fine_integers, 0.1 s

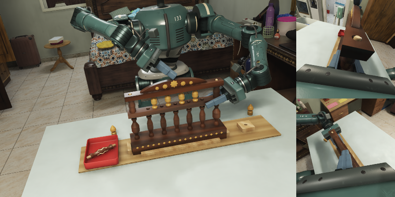R 616 -84 278, 27 70 -66, 93 -36 0, 0. L 618 34 153, 0 -94 -34, -100 0 0, 33. Base. Camera 1441 -247 623, -89 8 -45, 14 98 -11
61625,-8420,27764,-20678,-14126,-9362,0,61751,3359,15303,14563,-14584,10317,3270,0,0,0

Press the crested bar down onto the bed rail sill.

61523,-8403,26503,-20704,-14151,-9301,46,61752,3366,15015,14446,-14460,10409,0,-12,11,1
